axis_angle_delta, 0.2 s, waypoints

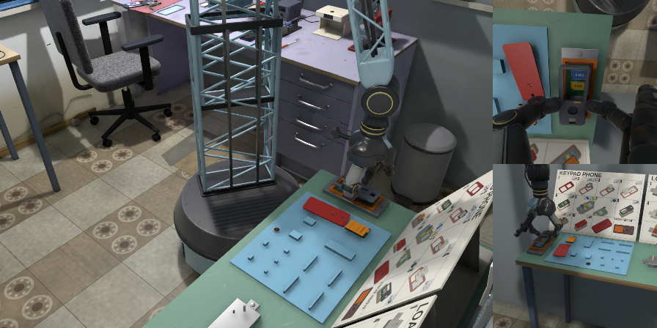R 653 154 46, -1 -1 -100, -58 82 0, 39, tips 0 -34 158, 30 115 165, 0 28 160, -30 111 168. Camera 1421 -355 798, -77 20 -61, 26 97 0

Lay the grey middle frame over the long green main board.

position: -0.6 0.4 -1.3; rotation: 0.53 0.83 0.19 0.2; gripper: 2.4; thumb: 0.0 0.2 -0.1; index: 0.0 0.2 -0.1; middle: 0.0 -0.3 -0.1; ring: 0.0 0.0 0.0
